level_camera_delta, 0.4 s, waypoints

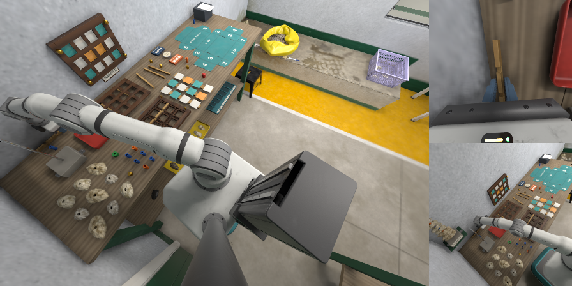R -800 648 374, -29 94 16, 82 33 -47, 18. Base. Camera 1486, 0 91 41, 100 0 0

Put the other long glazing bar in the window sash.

R500499500500501500482 B499500500
